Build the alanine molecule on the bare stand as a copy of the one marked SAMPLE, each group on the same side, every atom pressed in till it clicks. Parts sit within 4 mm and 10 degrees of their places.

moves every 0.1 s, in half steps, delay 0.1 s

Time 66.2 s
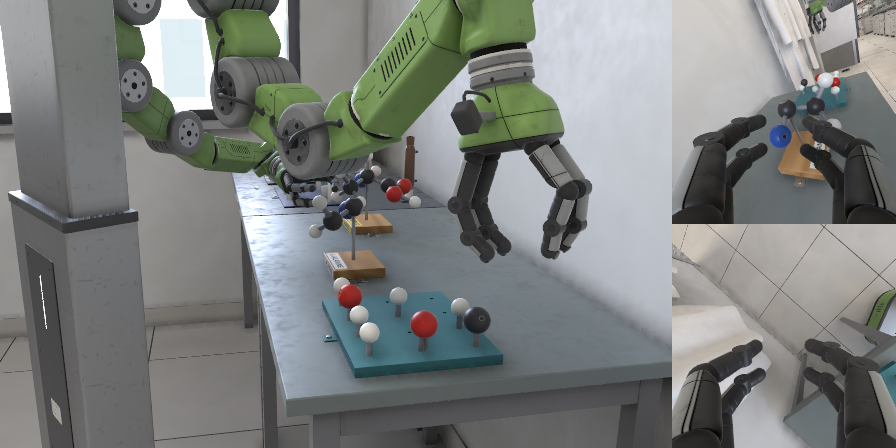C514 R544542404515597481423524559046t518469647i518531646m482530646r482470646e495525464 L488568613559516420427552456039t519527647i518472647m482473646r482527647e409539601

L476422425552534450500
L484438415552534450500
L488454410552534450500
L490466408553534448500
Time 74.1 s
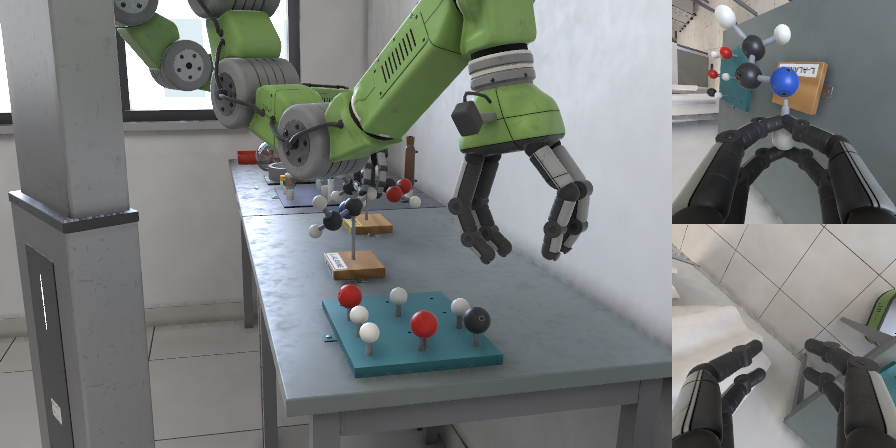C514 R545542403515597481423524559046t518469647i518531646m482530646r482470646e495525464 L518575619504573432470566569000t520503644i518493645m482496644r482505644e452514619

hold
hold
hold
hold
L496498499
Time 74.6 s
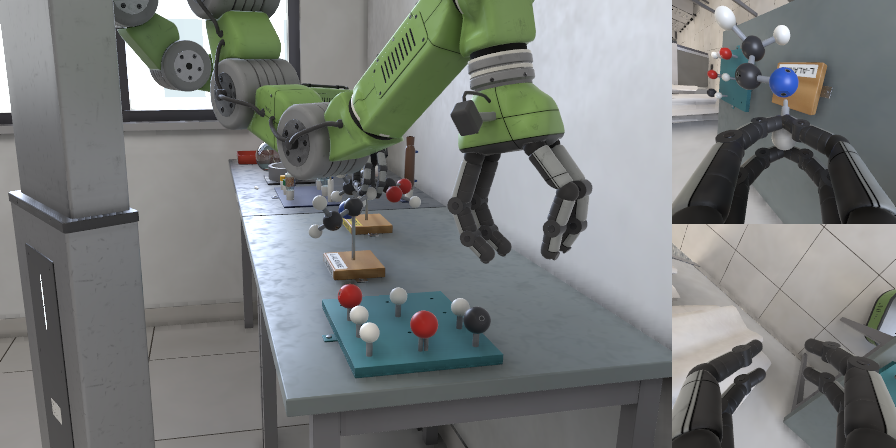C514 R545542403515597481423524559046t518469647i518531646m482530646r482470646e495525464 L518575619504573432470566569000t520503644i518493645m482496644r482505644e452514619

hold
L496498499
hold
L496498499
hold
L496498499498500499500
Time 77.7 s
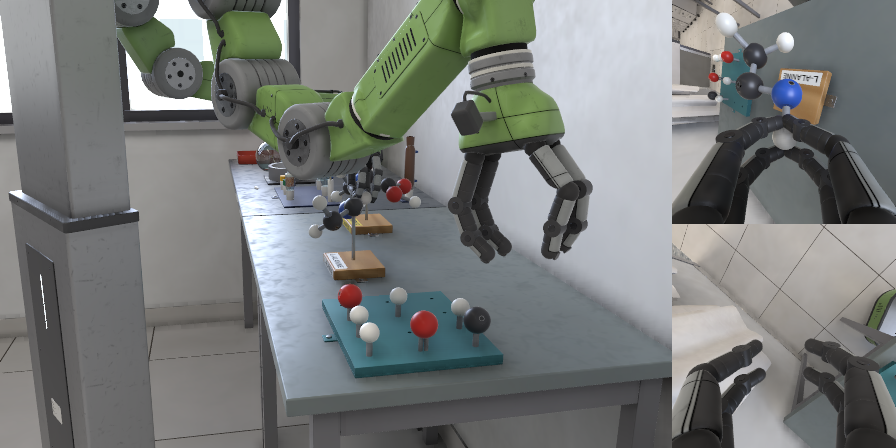C514 R545542403515597481423524559046t518469647i518531646m482530646r482470646e494525464 L515577615504572431469567568000t520504645i518493645m482495645r482506645e449517616

L501498504t498483490i500526485m500523486r500475486
Lt498482490i500527484m500524485r500474485
Lt498482489i500528483m500526484r500473484
L501496503500500500500t498481488i500529482m500527483r500472483
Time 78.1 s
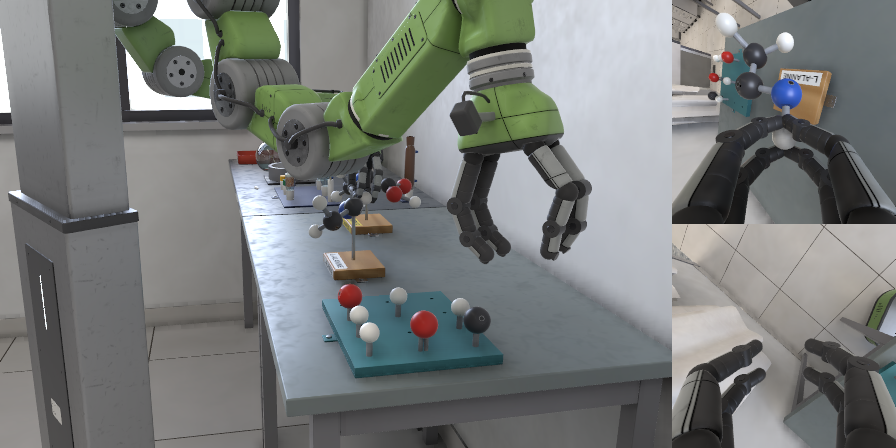C514 R544542403515597481423524559046t518469647i518531646m482530646r482470646e495525464 L515577615503572430469567567000t520503645i518493645m482495645r482506645e450517617

Lt498480488i500531481m500528482r500471482
Lt498479487i500531480m500528481r500470481
Li500532479m500529480r500469480
Lt498480487i500531480m500528481r500470481
L499498502t499492494i500518489m500515490r500483490
L497498501t499510500i500496499m500493500r500505500
Lt499520502i500483501m500481502r500518502
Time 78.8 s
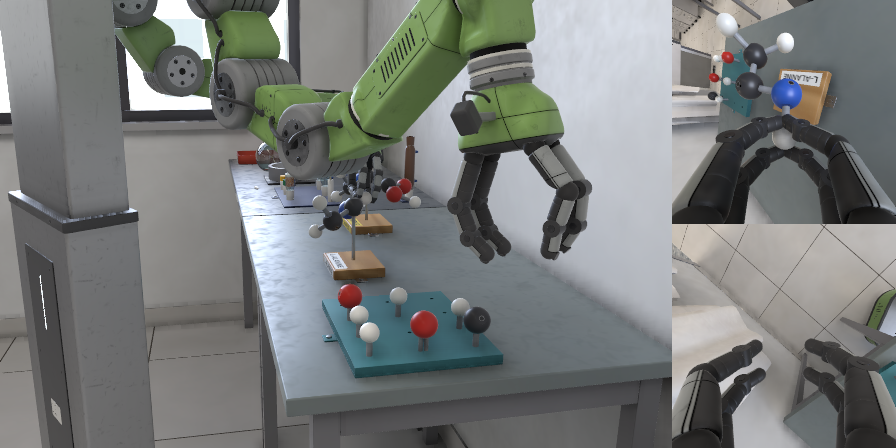C514 R544542403515597481423524559046t518469647i518531646m482530646r482470646e495525464 L515577615503572430469567567000t520504645i518493645m482495644r482506645e450517617

Lt499522502i500480502m500479502r500520502
Lt498518502i500481502m500483502r500519502
L497494503t499505501i500493501m500493501r500507501
L496484513t499499500i500499500m500499500r500501500
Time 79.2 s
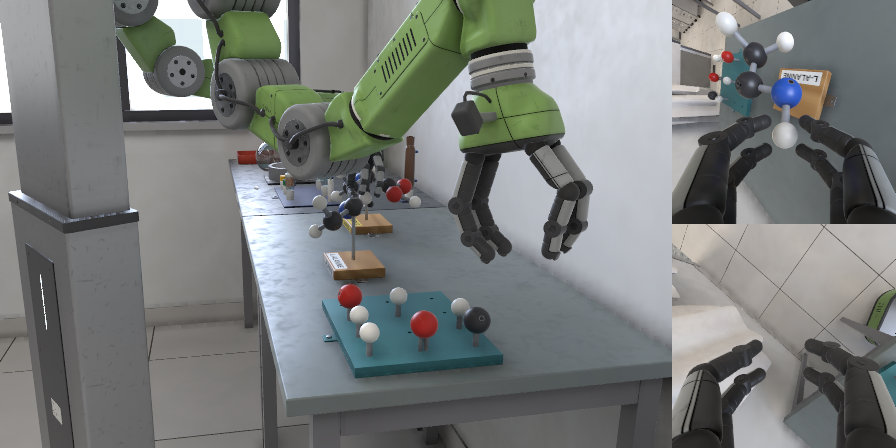C514 R545542403515597481423524559046t518469647i518531646m482530646r482470646e495525464 L515577615503572430469567567037t519527647i518474646m482475646r482526647e450517617

L494470519501502498500t500497500i500502500m500501500r500498500
L494456511501508496500r500498500
L496442492503518491500
L499428464507532479500
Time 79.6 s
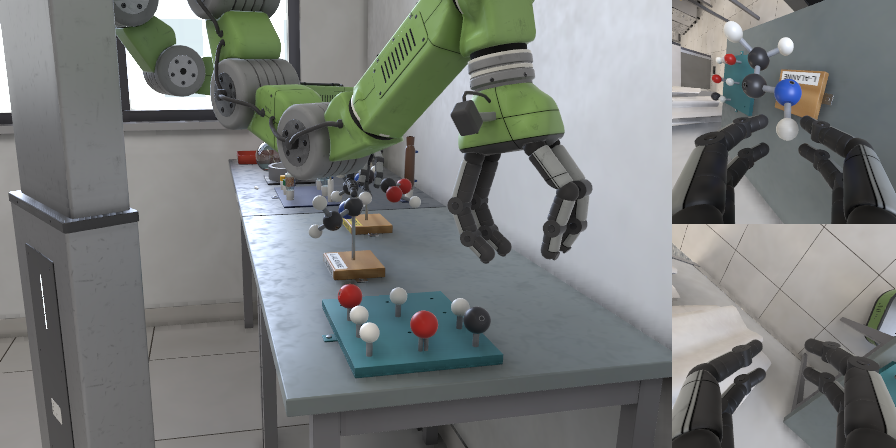C514 R545542403515597481423524559046t518469647i518531646m482530646r482470646e495525464 L514570618502572431473567569034t518525647i518475646m482475646r482525647e450512618

L502426435512542470500
L504440406512546464500
L508460387508542463500
L513486378502536467500
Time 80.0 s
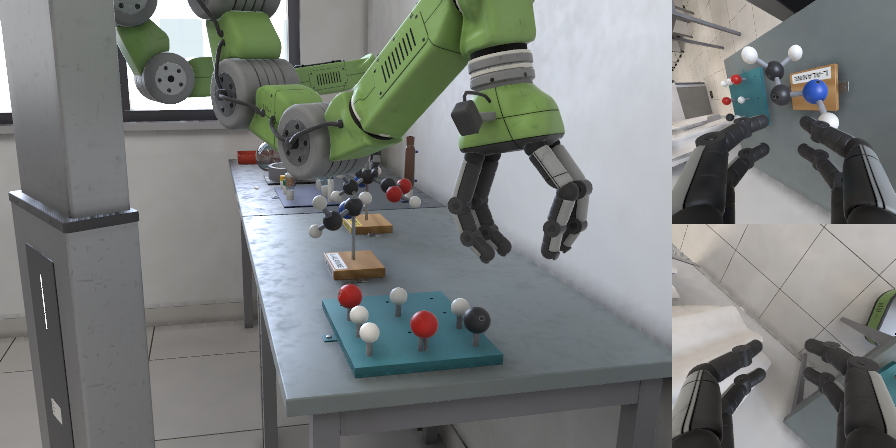C514 R545542403515597481423524559046t518469647i518531646m482530646r482470646e495525464 L516556603500578437509562578034t518525647i518475646m482475646r482525647e446512605

L517504377499530470500
L517516379498524468500
L514522380497522465500
L507526378497520465500
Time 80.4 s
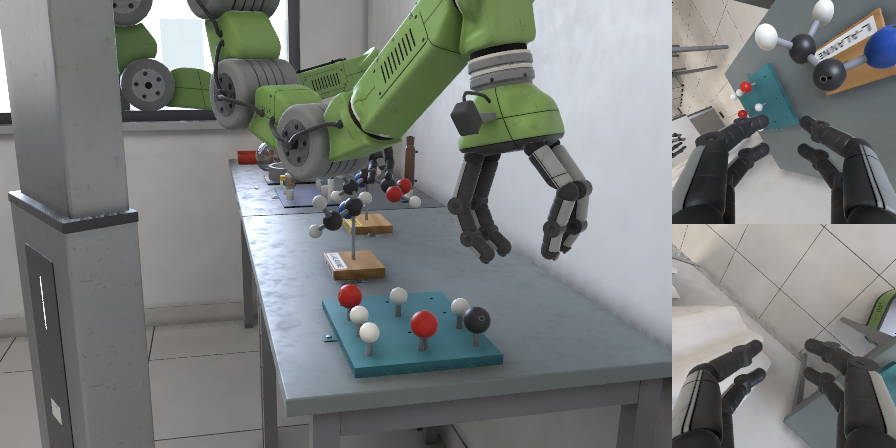C514 R545542403515597481423524559046t518469647i518531646m482530646r482470646e495525464 L520558577505578438539556573034t518525647i518475646m482475646r482525647e442522593

L500528378499520466500
L490528379499522464500
L481524380500522462500
L470522381502524461500
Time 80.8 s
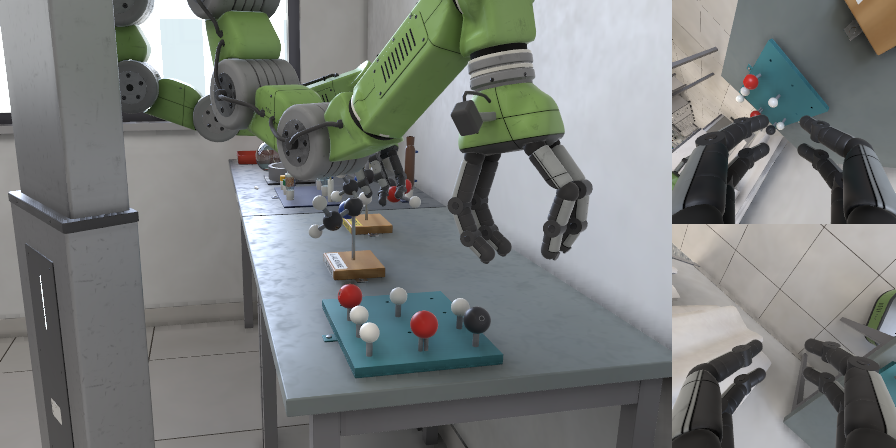C514 R545542403515597481423524559046t518469647i518531646m482530646r482470646e495525464 L520563551514576436563543565034t518525647i518475646m482475646r482525647e434533583

L461520384503526459500
L450522389504528457500
L447528392506528458500
L452546396506526462500
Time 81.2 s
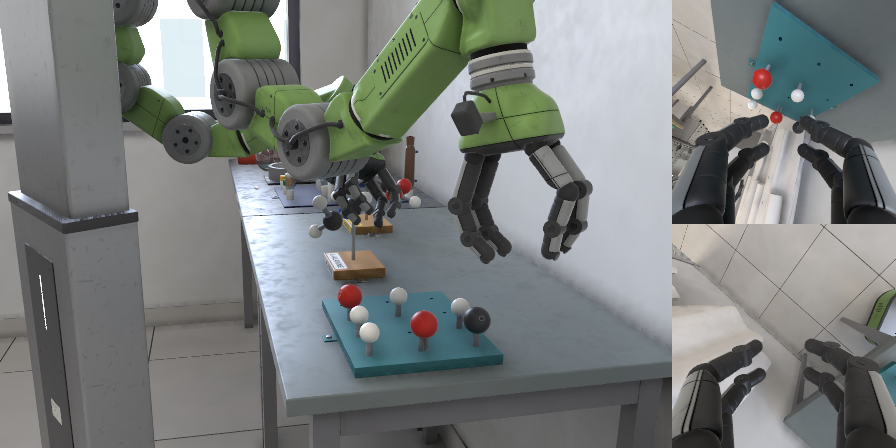C514 R545542403515597481423524559046t518469647i518531646m482530646r482470646e495525464 L512568526524572435584518551034t518525647i518475646m482475646r482525647e421542577

L462562405506522468500
L476578418506518477500
L488580435504512487500
L495566456503506497500
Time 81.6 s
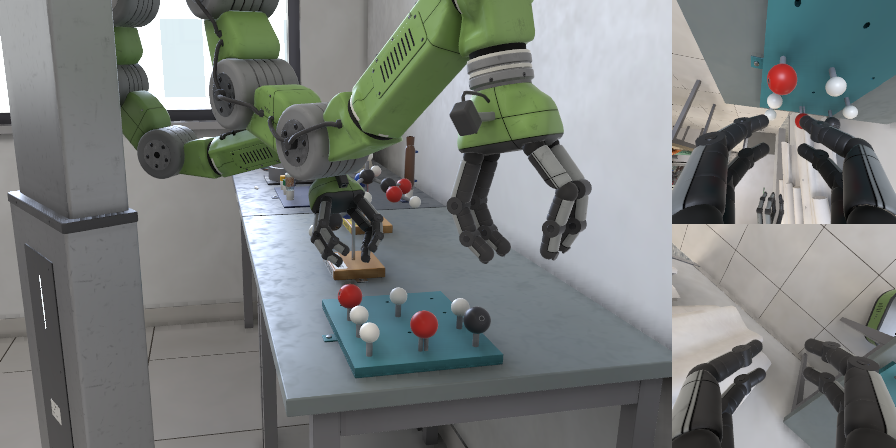C514 R544542403515597481423524559046t518469647i518531646m482530646r482470646e495525464 L506580509528570434592499539033t518525647i518475646m482475646r482525647e416546574

L499546472501504503500
L501530485501502503500
L499518491501500503500
L499510496
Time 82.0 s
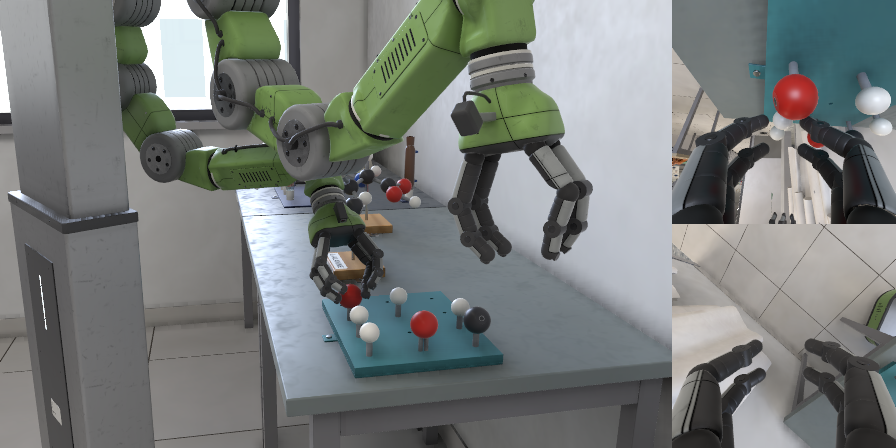C514 R545542403515597481423524559046t518469647i518531646m482530646r482470646e495525464 L506591501525572435594499535033t518525647i518475646m482475646r482525647e418547571

L501504498
hold
hold
hold
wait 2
